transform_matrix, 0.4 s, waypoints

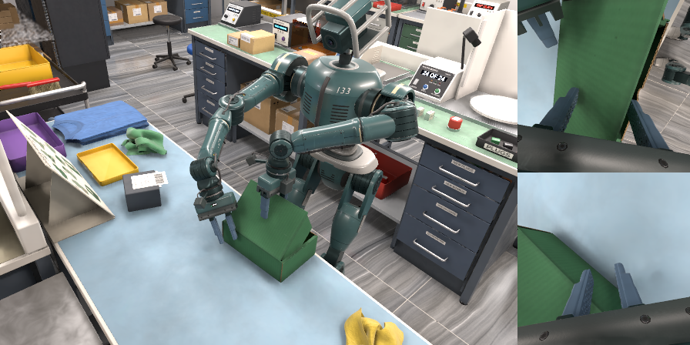R 640 33 918, 9 54 -84, 65 -67 -35, 30. L 525 105 995, 5 -1 -100, -100 6 -5, 66. Base. Camera 1259 632 1726, -65 -52 -56, -64 76 4
right matrix: 0.751 0.653 0.094 0.640 0.514 -0.669 0.537 0.033 0.414 -0.355 -0.839 0.918; gripper: 0.030
left matrix: -0.056 -0.997 0.053 0.525 -0.998 0.056 -0.009 0.105 0.006 -0.053 -0.999 0.995; gripper: 0.066
base: 0.000 0.000 0.000

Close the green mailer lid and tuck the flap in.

right matrix: 0.755 0.650 0.084 0.638 0.516 -0.669 0.535 0.036 0.403 -0.361 -0.841 0.917
left matrix: -0.058 -0.984 0.171 0.510 -0.998 0.058 -0.010 0.107 0.000 -0.171 -0.985 0.967
